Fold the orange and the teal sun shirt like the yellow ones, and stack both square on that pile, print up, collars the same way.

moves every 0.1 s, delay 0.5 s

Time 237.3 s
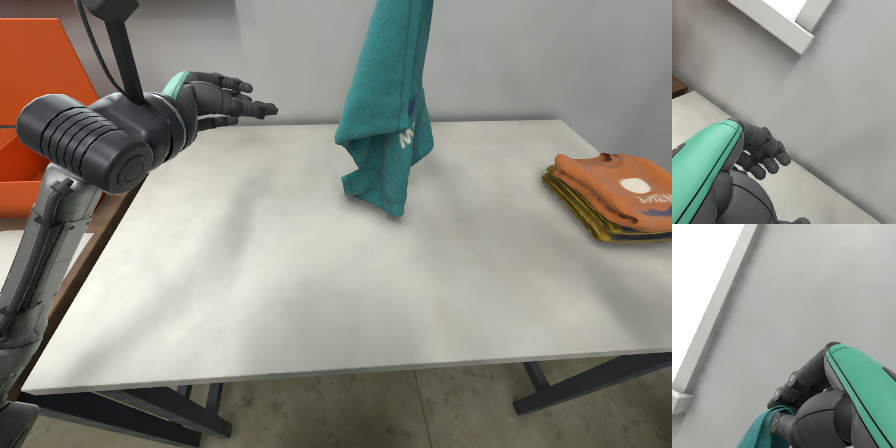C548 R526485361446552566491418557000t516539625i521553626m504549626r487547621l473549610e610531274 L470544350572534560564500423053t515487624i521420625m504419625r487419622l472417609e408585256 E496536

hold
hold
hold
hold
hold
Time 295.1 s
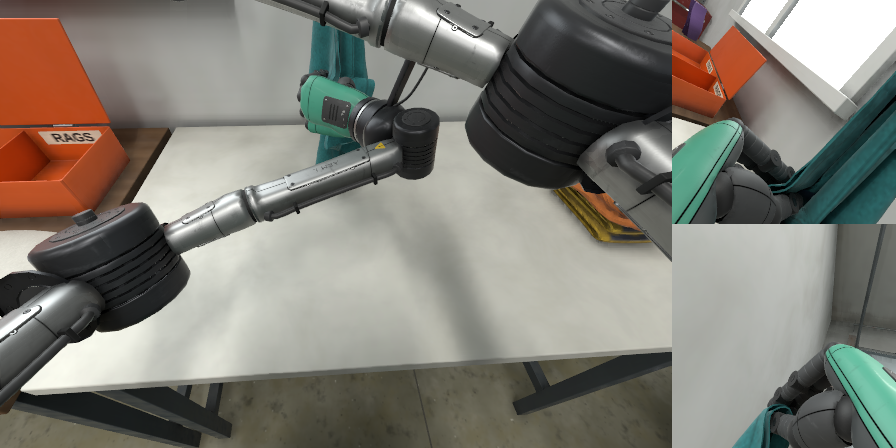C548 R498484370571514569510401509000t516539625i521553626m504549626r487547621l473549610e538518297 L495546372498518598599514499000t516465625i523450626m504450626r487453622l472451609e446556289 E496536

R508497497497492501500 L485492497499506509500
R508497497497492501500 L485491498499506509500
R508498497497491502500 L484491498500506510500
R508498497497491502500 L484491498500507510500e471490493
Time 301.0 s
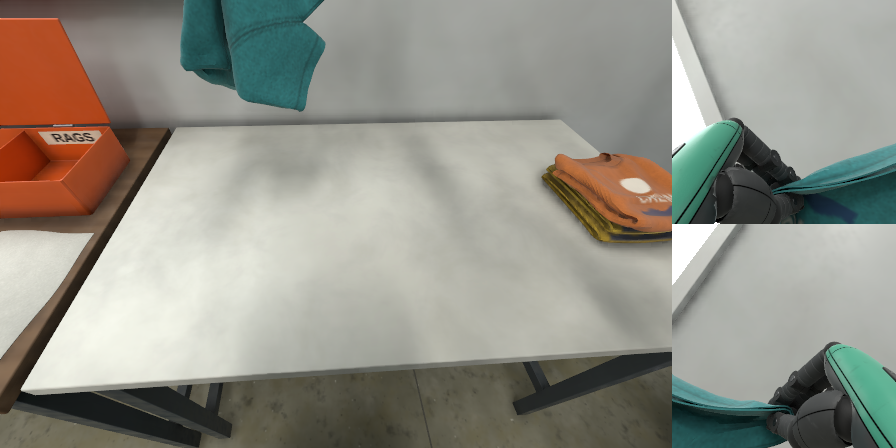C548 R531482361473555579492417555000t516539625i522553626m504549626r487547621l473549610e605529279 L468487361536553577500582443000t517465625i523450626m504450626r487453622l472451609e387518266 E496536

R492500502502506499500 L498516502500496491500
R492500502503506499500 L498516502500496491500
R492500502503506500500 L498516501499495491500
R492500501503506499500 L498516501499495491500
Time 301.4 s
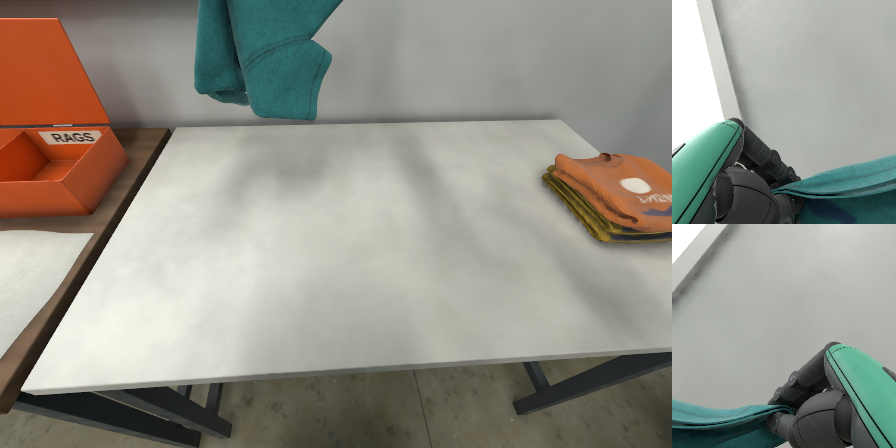C548 R528481362481551584495414551000t516539625i522553626m504549626r487547621l473549610e602528282 L467494362537548579515581444000t517465625i523450626m504450626r487453622l472451609e386522266 E496536

R492500501503507499500 L498516501500495492500
R492500502503507499500 L498516501500495492500
R492500502503506499500 L499515501499495491500e503508504
R491500502503506499500 L502516501499495491500e506507506
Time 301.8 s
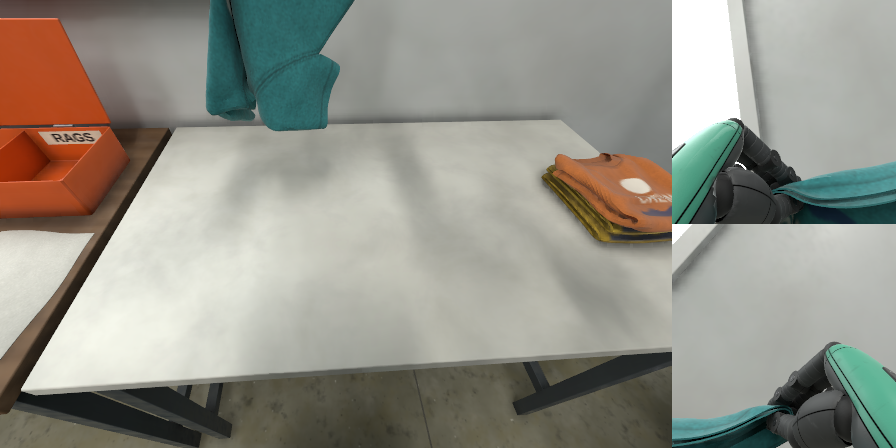C548 R524481363489548587499413548000t516539625i522553626m504549626r487547621l473549610e597528286 L466501363538544581530577444000t516465625i523450626m504450626r487453622l472451609e387528268 E496536

R491500502503506499500 L506516500500495491500e509510509
R490500501503507499500 L508516499500495490500e510511510
R490501501503507499500 L509517499499495490500
R490500502503507499500 L508515499499494490500
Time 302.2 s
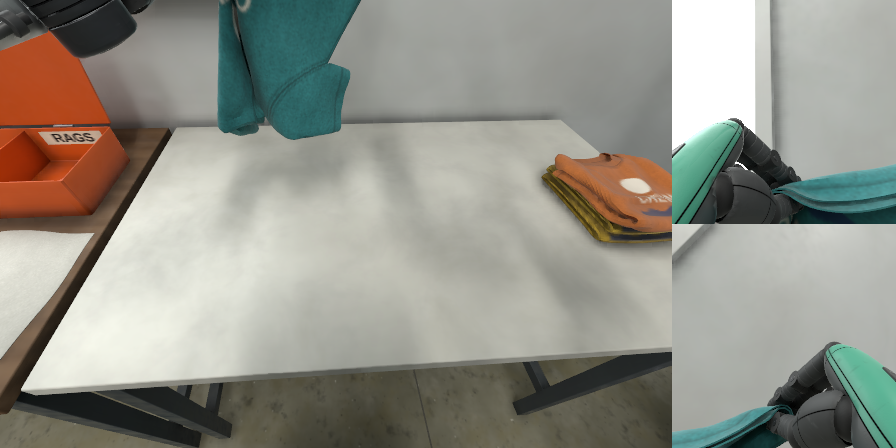C548 R521481364499545590502411545000t516539625i522553626m504549626r487547621l473549610e591527290 L465507363537540584544572446000t516465625i523450626m504450626r487453622l472451609e388532269 E496536

R489501502503506499500 L508516499500494490500
R490500502503506500500 L508516499500495491500
R490500501503507499500e485494505 L508517499499495491500
R490500502503507499500e483494505 L508517499499494490500
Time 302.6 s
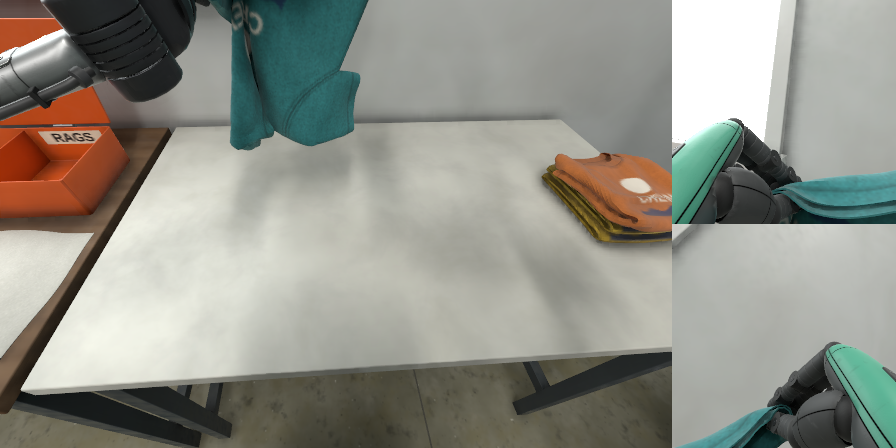C548 R517481365508541591505409540000t516539625i522553626m504549626r487547621l473549610e585526293 L468514363536535586558564450000t516464625i523450626m504450626r487453622l472451609e392537273 E496536

R489501502503506499500e482495505 L508516499500494490500
R490501502503506499500 L509517500500495491500m501509496
R490500502503507499500 L509516500499495491500
R490501502503507499500 L508516499499495490500e515510507
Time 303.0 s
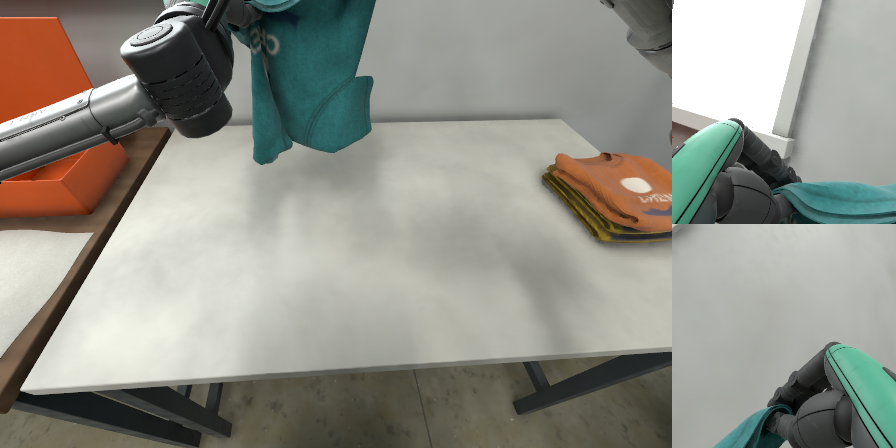C548 R513481366517536592508407536000t516539625i522553626m504549626r487547621l473549610e578524296 L471521363534531589570555454000t516464625i523450625m504450626r487453622l472451609e398542277 E496536

R489501502503506499500 L508516498500495490500e515509506
R490500502503506499500 L508516499500494490500
R490500501503507499500 L508516499499494490500
R490501502503507499500 L508516499499495491500
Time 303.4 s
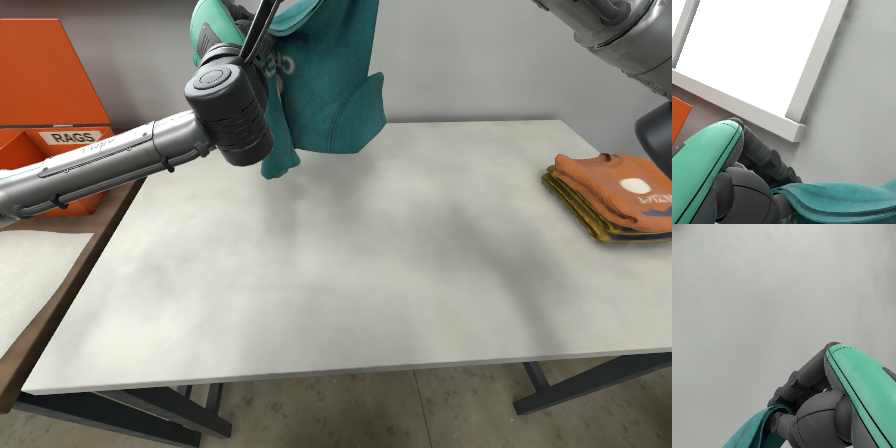C548 R509482367527532591509405530000t516539625i522553626m504549626r487547621l473549610e571523298 L475529363531527591581543460000t516464625i523451625m505450626r487453622l472451609e404548281 E496536

R490500502503506499500 L507514499500495491500
R494500501 L505509499500497494500e511512501
hold
hold
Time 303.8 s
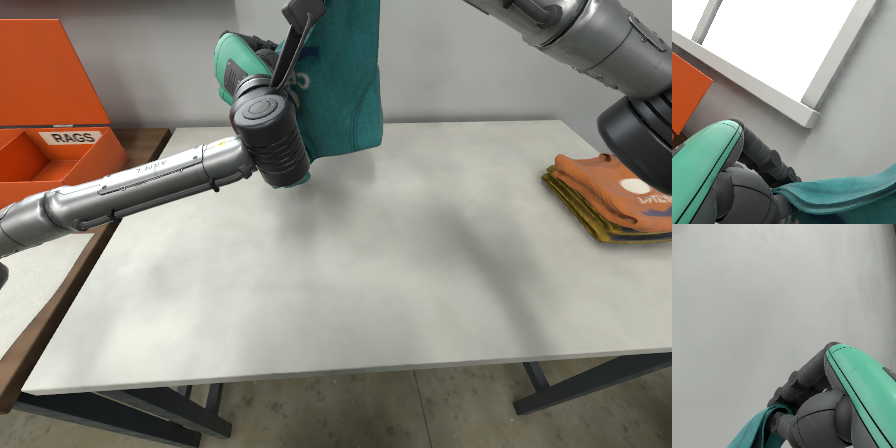C548 R505482368536527589510404525000t516539625i522553626m504549626r487547621l473549610e563522299 L478536363527523593589530467000t516464625i523451625m505450627r487453622l472451609e411553283 E496536

R500499499
hold
L500500500
hold
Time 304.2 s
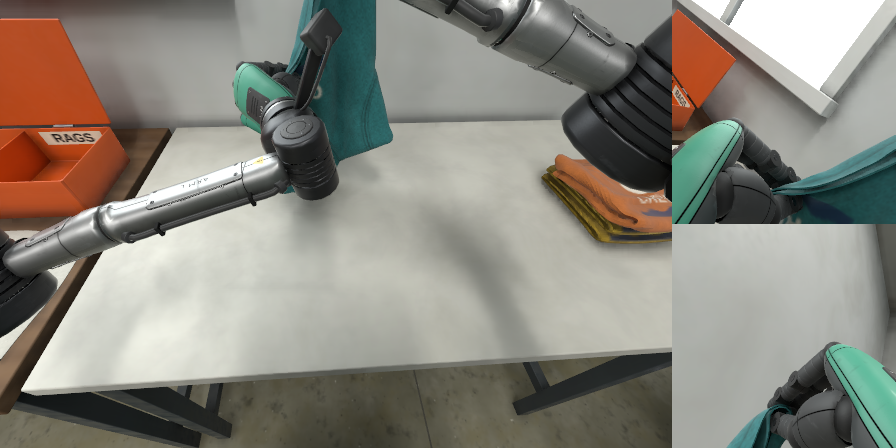C548 R502482368543524587511403521000t516539625i522553626m504549626r487547621l473549610e558521300 L480541363524521595594520472000t516464625i523451625m505450627r487453622l472451609e416557283 E496536

hold
hold
hold
hold
